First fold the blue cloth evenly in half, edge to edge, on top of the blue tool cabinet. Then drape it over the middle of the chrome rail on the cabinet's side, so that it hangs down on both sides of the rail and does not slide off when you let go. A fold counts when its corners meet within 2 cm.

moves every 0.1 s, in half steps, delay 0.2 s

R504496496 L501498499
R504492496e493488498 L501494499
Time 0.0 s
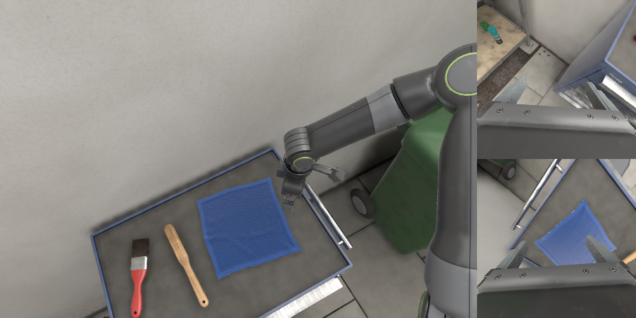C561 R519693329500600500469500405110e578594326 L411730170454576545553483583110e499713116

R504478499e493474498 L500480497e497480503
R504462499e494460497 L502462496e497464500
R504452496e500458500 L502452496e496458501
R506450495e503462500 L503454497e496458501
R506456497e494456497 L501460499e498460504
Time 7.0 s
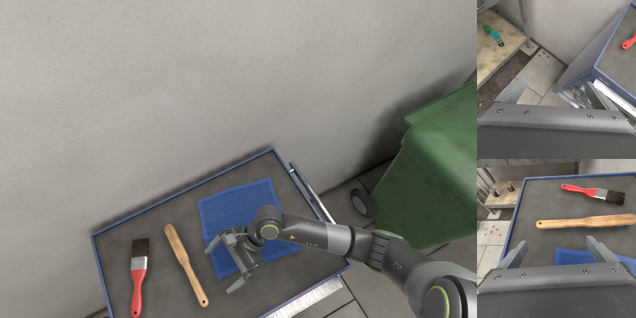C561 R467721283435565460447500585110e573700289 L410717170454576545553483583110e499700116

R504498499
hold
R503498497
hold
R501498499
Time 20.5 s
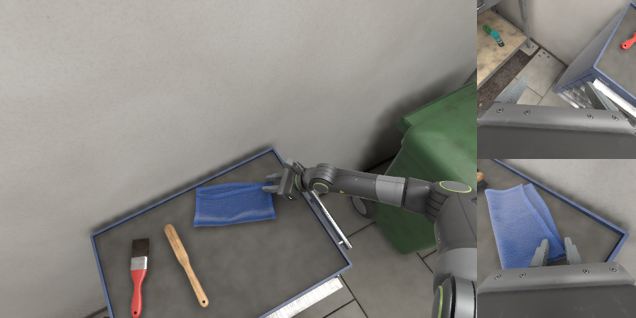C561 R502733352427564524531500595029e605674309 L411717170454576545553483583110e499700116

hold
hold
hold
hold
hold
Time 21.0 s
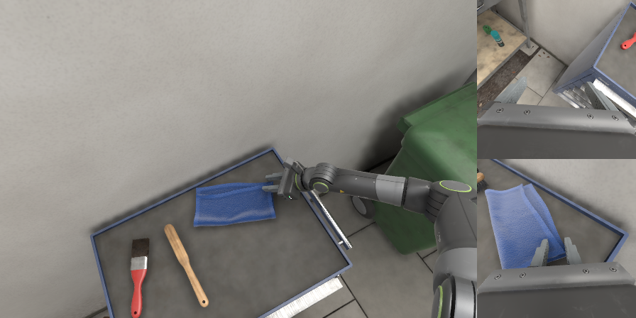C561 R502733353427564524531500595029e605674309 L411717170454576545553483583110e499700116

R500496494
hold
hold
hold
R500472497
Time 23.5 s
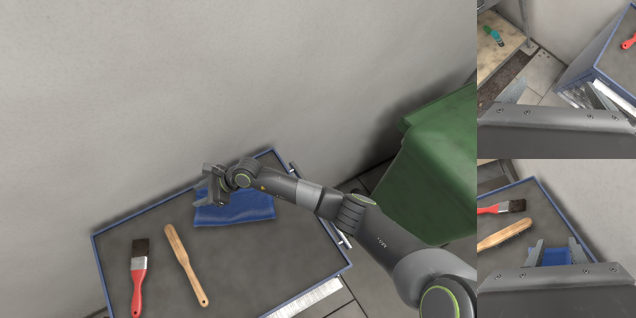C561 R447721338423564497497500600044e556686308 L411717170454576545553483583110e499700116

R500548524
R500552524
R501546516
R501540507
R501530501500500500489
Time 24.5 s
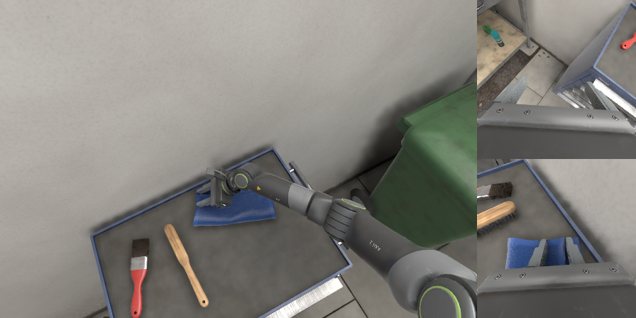C561 R447736342424564497496500600028e550687305 L411717170454576545553483583110e499700116

R501496486500500500495
R502498487500500500494
R502498487
hold
hold
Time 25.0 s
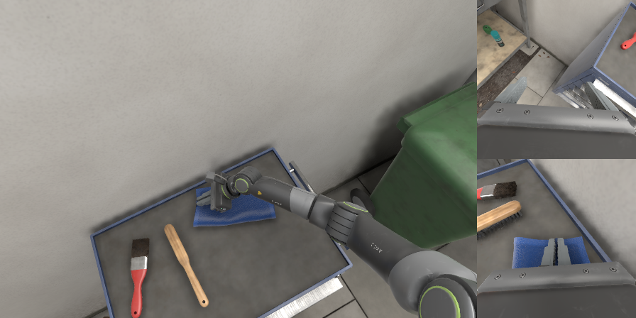C561 R447736339424564497496500600004e551689304 L410717170454576545553483583110e499700116

R501498499500500500490
hold
hold
hold
R509474483
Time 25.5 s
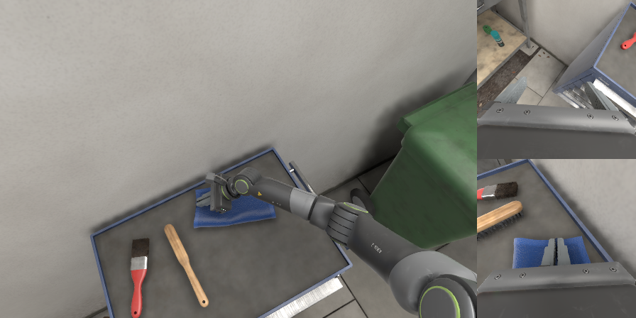C561 R447736338424564497496501600004e552689303 L410717170454576545553483583110e499700116

R517450471
R521434473
R522428483
R521436500
R516448515
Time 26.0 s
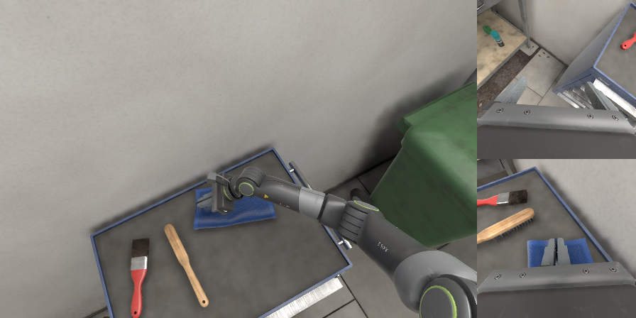C561 R450725334424564497497500600004e558689304 L411717170454576545553483583110e499700116

R511470515
hold
hold
hold
hold
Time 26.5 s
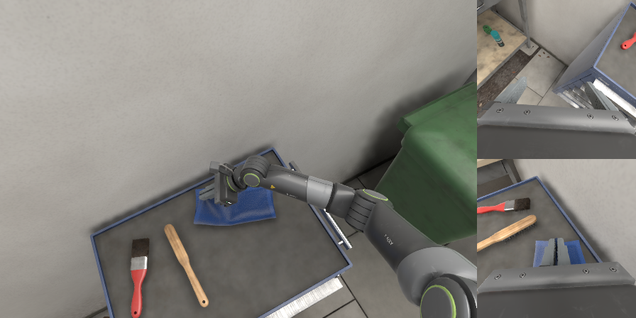C561 R453717336424564497496501600004e563685310 L410717170454576545553483583110e499700116

hold
R492506512
R482518525
R477534529
R479546525
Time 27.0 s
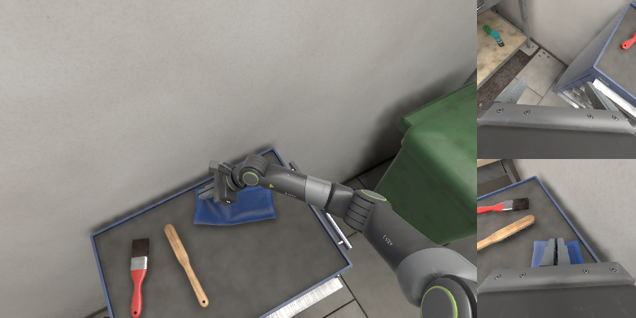C561 R452718338423564497496501600004e562685310 L411717170454576545553483583110e499700116

R485546519
R491542514
R495538510
R495532507503502500511
R497518503
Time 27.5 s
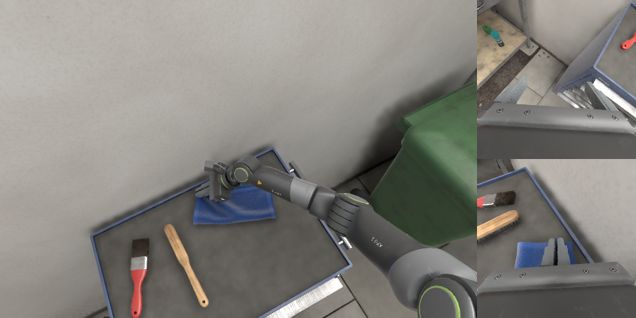C561 R446731344423564497496501600004e550686307 L411717170454576545553483583110e499700116

R500500500500500500526
R501492499
hold
hold
R501496499
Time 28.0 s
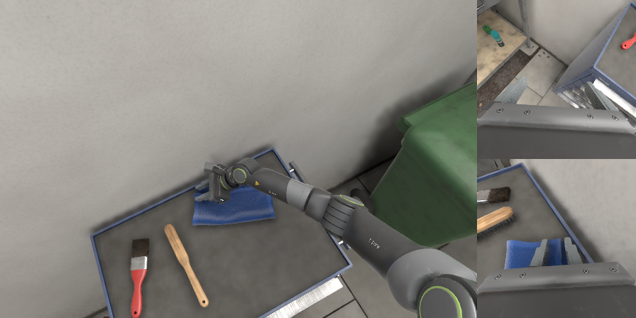C561 R446733345423564497497500600030e549686307 L411717170454576545553483583110e499700116

hold
hold
R503470497
R503444497
R503440497
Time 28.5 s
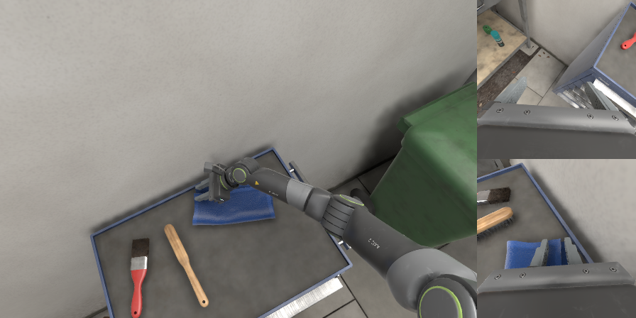C561 R446733345424564497497500600030e549685307 L410717170454576545553483583110e499700116

R503450497
R501470499
R500488497
R500496497
hold
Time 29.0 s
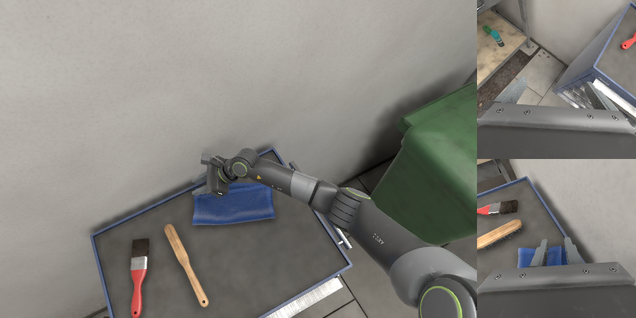C561 R446721345424564497497500600030e552683310 L411717170454576545553483583110e499700116

R501502499500500500515
R500526500
R497548500
R497552500
R497544500
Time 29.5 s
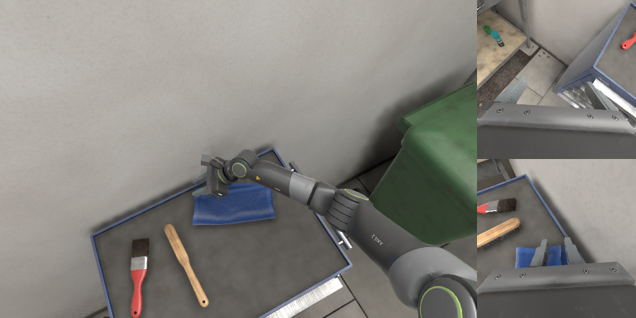C561 R445725346424564497497500600030e551683310 L411717170454576545553483583110e499700116

R500536497
R502530496500500500489
R503516494
R502504490501500501478
R502498487
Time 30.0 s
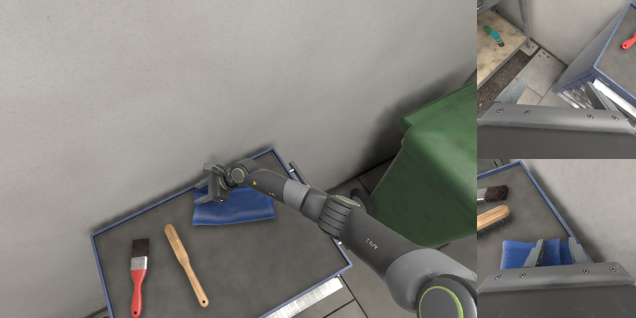C561 R445736345424564497496501600039e546685306 L411717170454576545553483583110e499700116

R503496486500500500490
R503498486500500500490
R502498487500500500492
R501498486500500500494
R502498487
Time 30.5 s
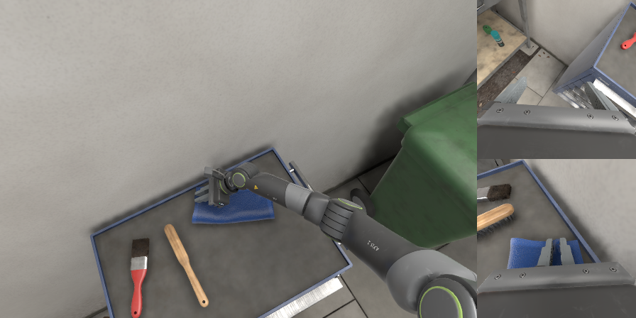C561 R445736343423564497497500600006e548687305 L411717170454576545553483583110e499700116

hold
hold
R502498496
hold
hold
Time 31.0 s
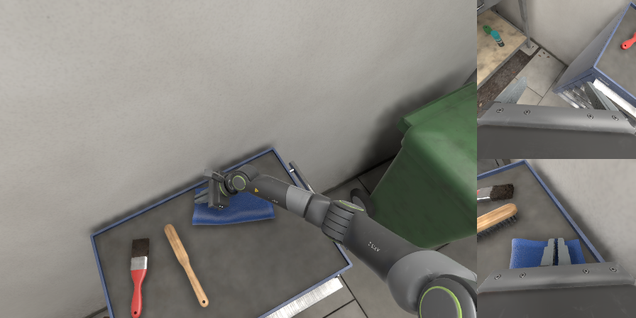C561 R445736341423564497497500600005e549688304 L411717170454576545553483583110e499700116

R506480489500502500500
R512462478
R517452474501502501500
R521446475501502501500
R523444484500502503500
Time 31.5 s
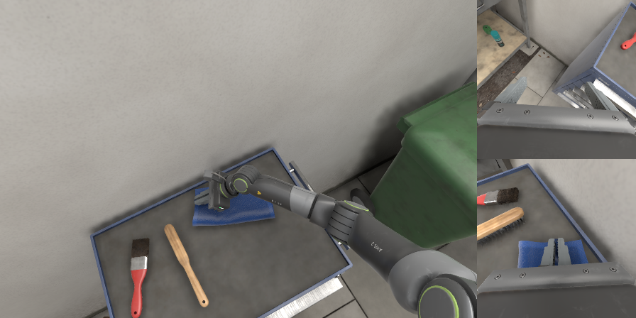C561 R446731338423564498498500600005e552689304 L410717170454576545553483583110e499700116

R527446494499502501500
R525456501499502501500
R521466505
R514482503
R506492500
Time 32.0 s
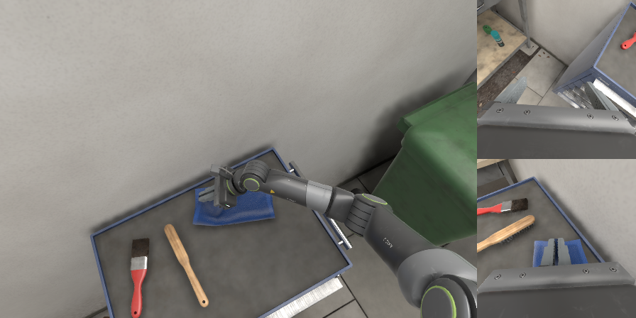C561 R453718336422563500500500600005e563687308 L411717170454576545553483583110e499700116

hold
hold
hold
hold
R501498501
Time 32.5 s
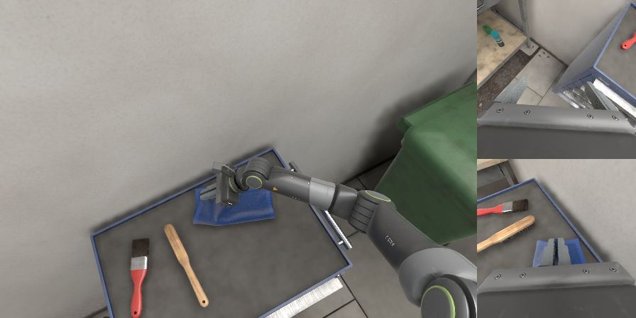C561 R454717337422563500500501600005e565686309 L410717170454576545553483583110e499700116

R498500518501504501500
R491504535501506501500
R483524540500506503500
R476546539500506503500
R479552527
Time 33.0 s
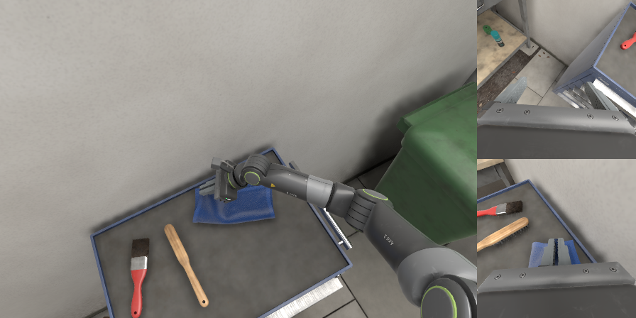C561 R451719343422562502503500600005e561685310 L411717170454576545553483583110e499700116

R488548516501504501500
R494544511503506503500
R495538507501504501510
R498520504
R500500500500502500525
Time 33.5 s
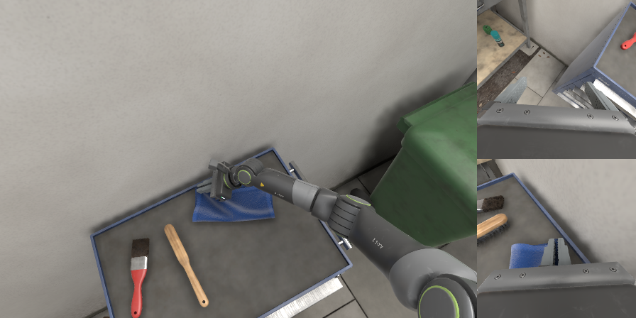C561 R447732349421561505507500600005e553686307 L410717170454576545553483583110e499700116

hold
R501494499
hold
hold
hold
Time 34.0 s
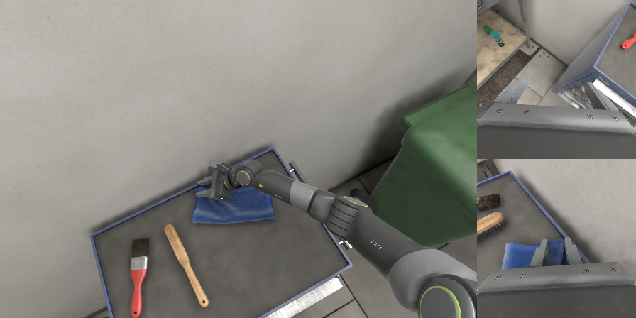C561 R447733349421561506507500600030e551687306 L411717170454576545553483583110e499700116

hold
R503470497
R503444497
R503438497
R503448497
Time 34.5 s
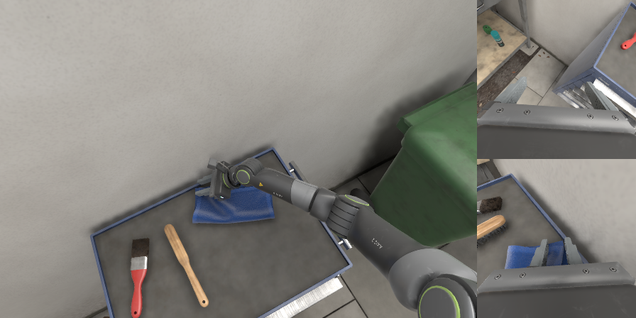C561 R447727349421561506508500600030e553686308 L410717170454576545553483583110e499700116

R501470499
R500490497
hold
hold
hold
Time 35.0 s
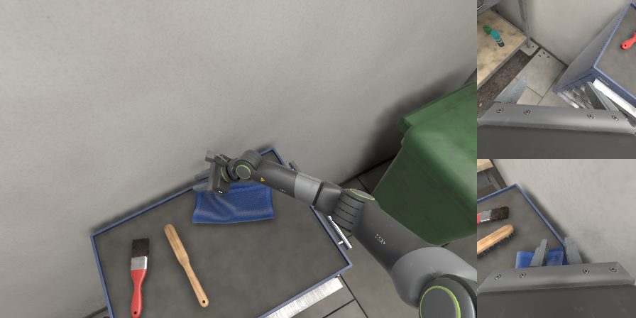C561 R447721349421561506508500600030e555684310 L411717170454576545553483583110e499700116

R502494496501500504500
R495488494502498509500
R485480489504498513500
R475470485503500519500
R471460480504500526500
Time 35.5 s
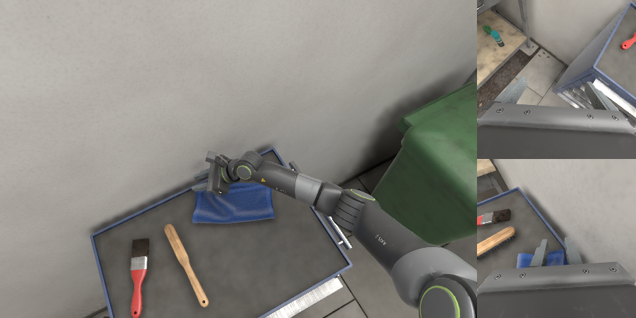C561 R445718348417556506507499600030e555685309 L411717170454576545553483583110e499700116

R470450479507502531500
R471438480508504539500
R473428482509508543500
R479422486508514544500
R489420491506520546500
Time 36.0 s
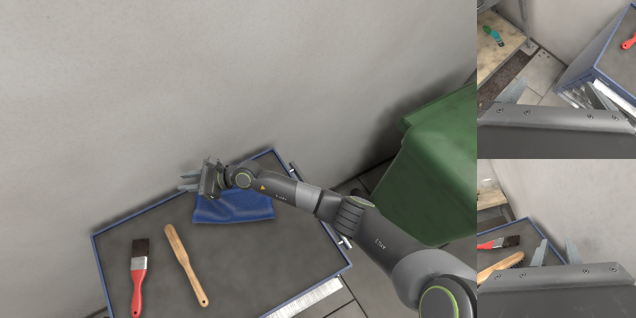C561 R437706344405531510510496599030e555687306 L410717170454576545553483583110e499700116

R501418499506526546500
R515422508504532543500
R530430516501540540500
R546442520497546535500
R558462525490550528500
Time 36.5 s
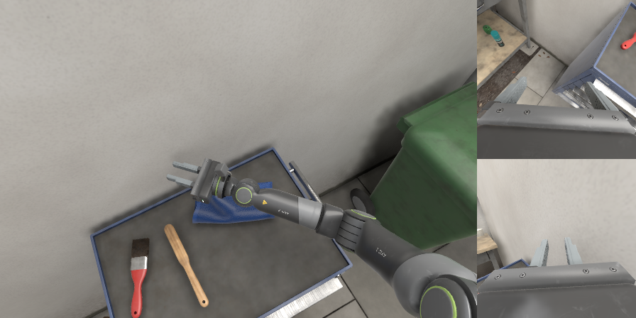C561 R437686345406490534534500594030e557693300 L410717170454576545553483583110e499700116

R569484529485552519500
R577504528478554512500
R583526522473554503500
R584546512469550496500
R584560500465546488500
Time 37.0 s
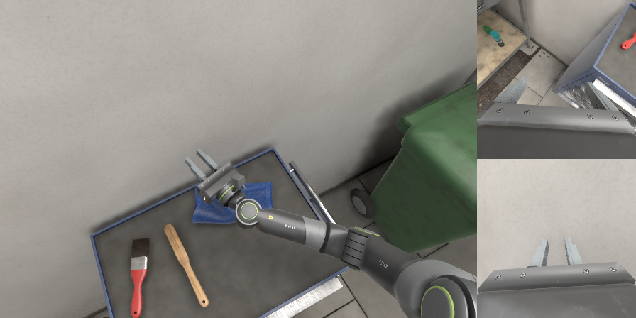C561 R456682353440486579575522562030e559700289 L411717170454576545553483583110e499700116

R580572487461542484500
R573576474460536480500
R570576464459528475500
R563572456460522474500
R556566452461518476500
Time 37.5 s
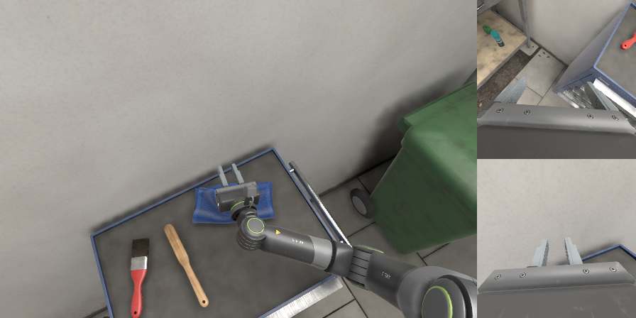C561 R477702348472525593595522522030e562704279 L410717170454576545553483583110e499700116

R549558450463512477500
R541550449467508479500
R533540453473506482500
R526528463478502485500
R520520471485502489500
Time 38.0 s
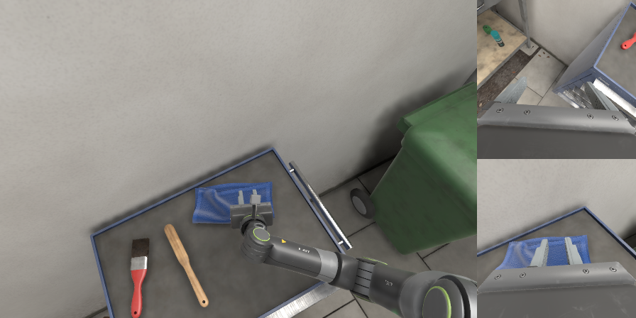C561 R488717336490555583599506508030e563705274 L410717170454576545553483583110e499700116

R514512482490502495500
R507504493494500497500
hold
hold
hold
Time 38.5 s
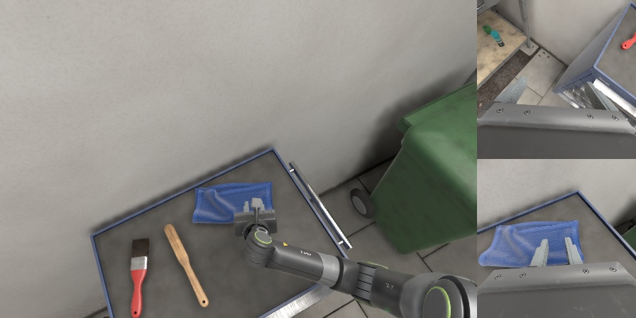C561 R492720331495564576600500507030e563706272 L410717170454576545553483583110e499700116

hold
hold
R503500500
R504500502
hold
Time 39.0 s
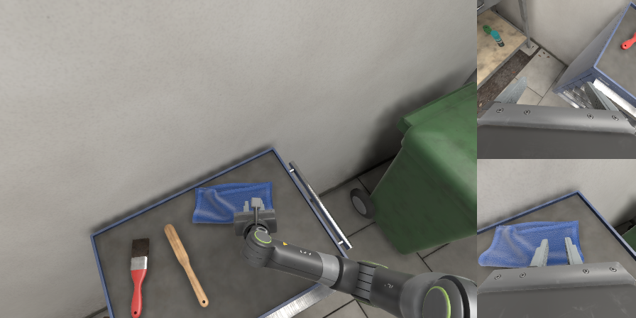C561 R492720331495564576600500507030e563706272 L410717170454576545553483583110e499700116

hold
R492516512500502500515
R482534527500504500500
R476542536501504501500
R476544536501504501500
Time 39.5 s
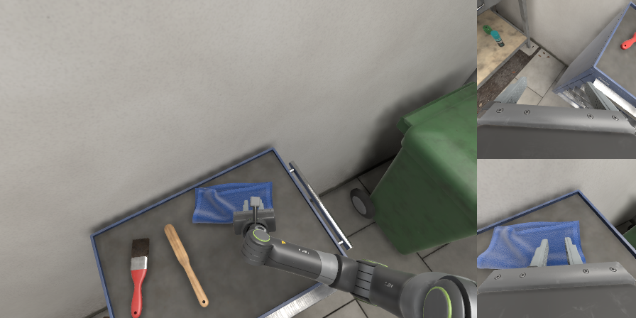C561 R491723333496564576600499506030e563706273 L411717169454576545553483583110e499700116

R485540525
R494532514
R500528503
R501524499499500501488 L503498497
R501514499
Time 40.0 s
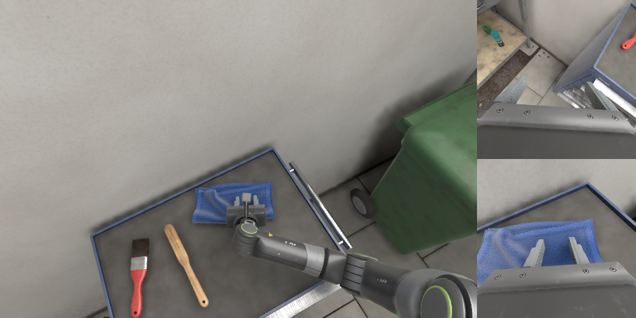C561 R486735340497564577600500504045e558704276 L410717170454576545553483583110e499700116

R497504500500500500490
hold
R497502500
R497502500499500499490
R499502499499500499490
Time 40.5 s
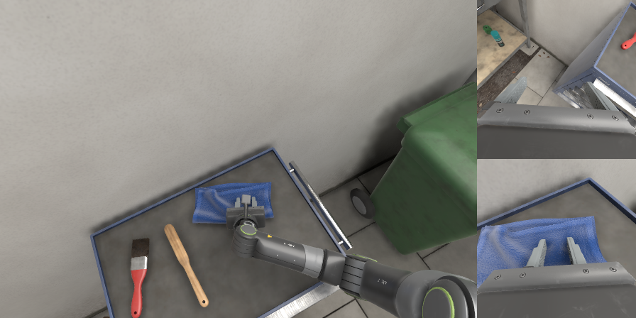C561 R485737340497564577600500504033e557704276 L410717169454576545553483583110e499700116

R499502499499500501490
R499502499499500501490
R500502500500500500490
R501502499500500500490
R501502499500500500490
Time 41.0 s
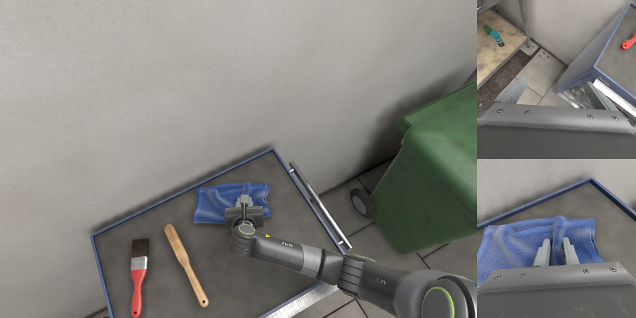C561 R484737340497564577600500504023e556704276 L410717169454576545553483583110e499700116

R501502499499500499490
R501502499497500500490
R504502499499500501490
R504502499
R504502499500500500492
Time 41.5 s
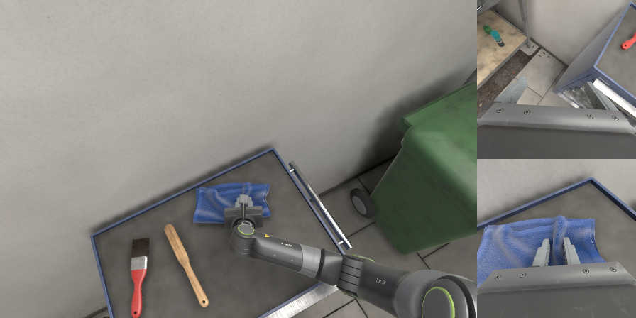C561 R484737340497564577600500504015e556704276 L410717169454576545553483583110e499700116

R503502500499500499492
R501502499499500499492
hold
R504502499500500500495
R504502499499500501495
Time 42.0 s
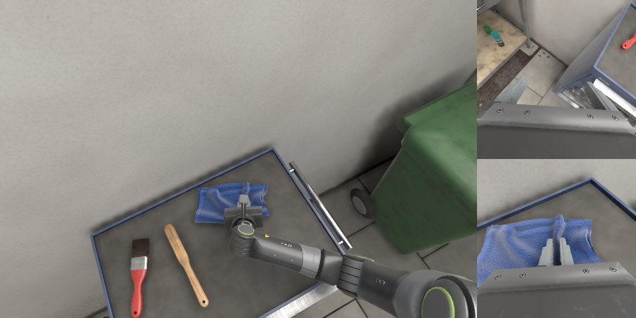C561 R484737340497564577600500504009e555704276 L410717169454576545553483583110e499700116

hold
hold
R518478499500498497500
R534450502500496494500
R548426505500492494500
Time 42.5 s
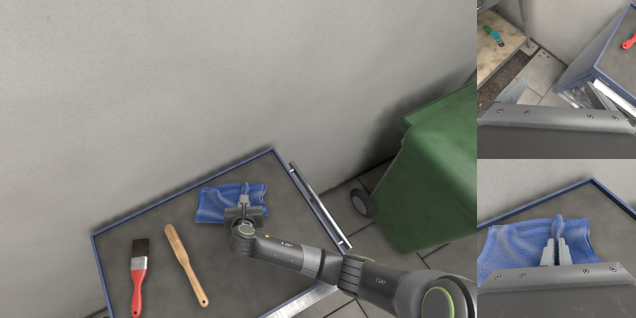C561 R484736340497564577600500504007e556704276 L410717169454576545553483583110e499700116

R561416507500492494500
R572420508500492494500
R578428508502490493500
R583436511502490493500
R589444511502490493500
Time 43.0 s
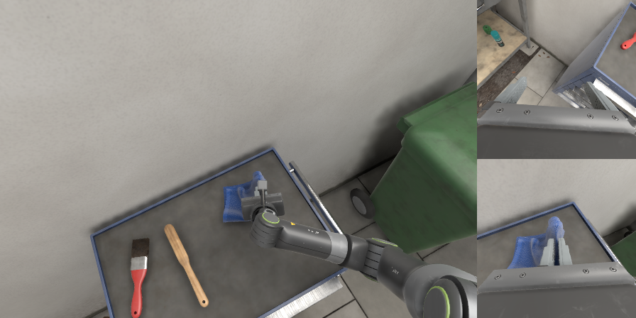C561 R499717342494564576599495511007e570702285 L411717169454576545553483583110e499700116

R594454511502490493500
R600460512502492493500
R603470512502492493500
R603478512502490493500
R603484512502490493500
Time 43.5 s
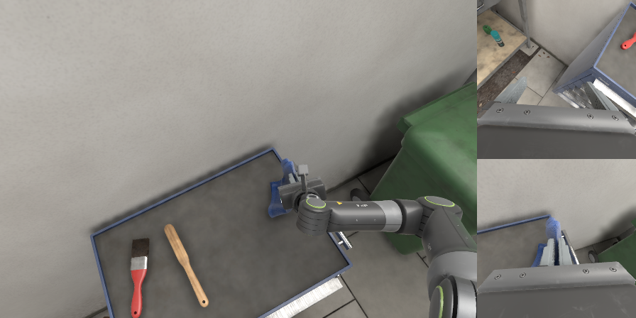C561 R527703346491563577597488521007e605676307 L411717170454576545553483583110e499700116

R597486509500490494500
R579490506500492494500
R557492503500496494500
R528496501500498497500
R510496499
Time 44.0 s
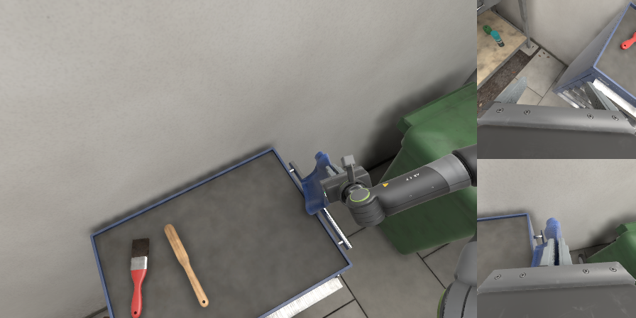C561 R549701348488563577595483528007e619636319 L411717170454576545553483583110e499700116

hold
R503498497
hold
hold
hold
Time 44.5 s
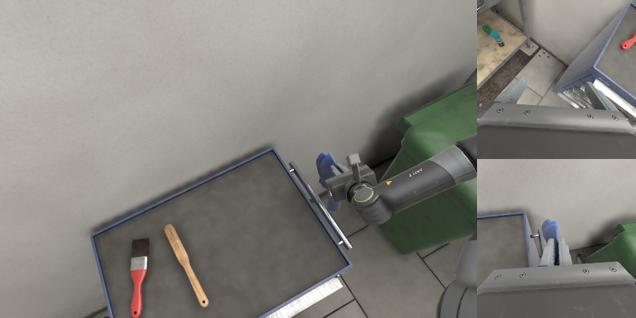C561 R551700349488563576594483528007e618627321 L411717170454576545553483583110e499700116

hold
R500496497
hold
R502496496
hold
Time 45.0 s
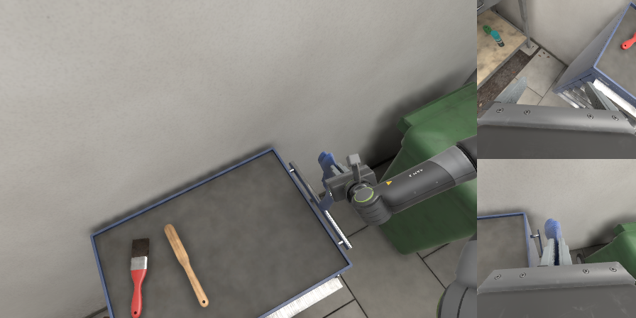C561 R551700349488563577594483528007e618627322 L410717170454576545553483583110e499700116

hold
hold
hold
hold
hold
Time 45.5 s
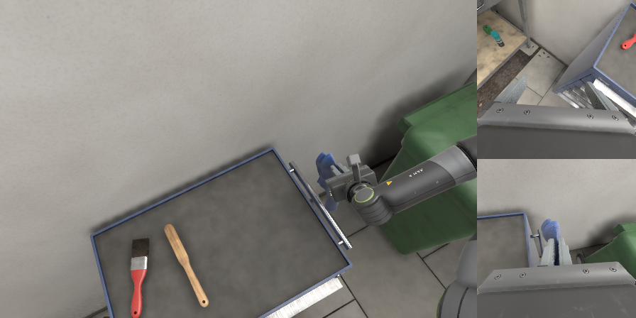C561 R551700348488563577594483528007e618627322 L411717170454576545553483583110e499700116

hold
hold
hold
hold
hold
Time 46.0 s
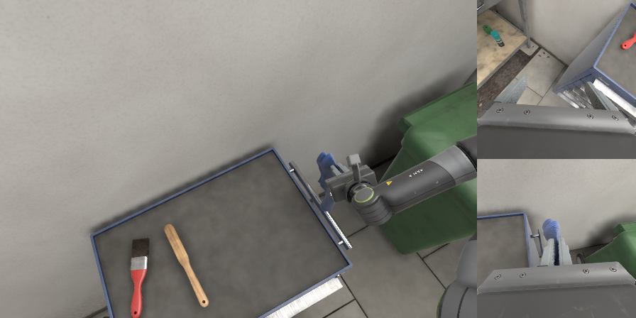C561 R551700348488563577594483528007e618627322 L411717170454576545553483583110e499700116

R493520493499496501500
R482542486498494504500
R470542482500494506500
R461532478498494504500
R466536480498494504500
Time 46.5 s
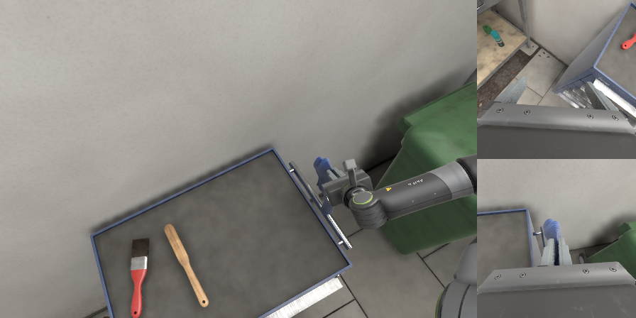C561 R548706347486564576594485531007e623640316 L410717170454576545553483583110e499700116

R475546485498492507500
R489554491498492507500
R502558496497494506500
R509558498497494506500
R513556502498494504500
